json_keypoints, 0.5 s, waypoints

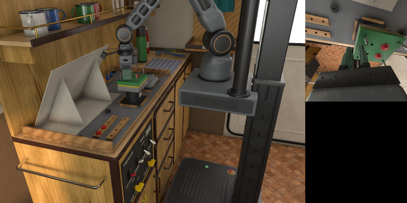R 421 193 966, 0 0 -100, 43 -90 0, 19. Base. Camera -80 1121 1341, 34 -83 -44, -93 -37 -2
{"arm": {"points": [420.3, 192.9, 1086.0, 412.4, 210.2, 966.0, 429.0, 175.3, 966.1]}, "base": [0.0, 0.0, 0.000]}

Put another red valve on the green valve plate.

{"arm": {"points": [423.3, 381.8, 1001.2, 409.4, 395.3, 881.2, 436.7, 367.9, 881.2]}, "base": [0.0, 0.0, 0.001]}
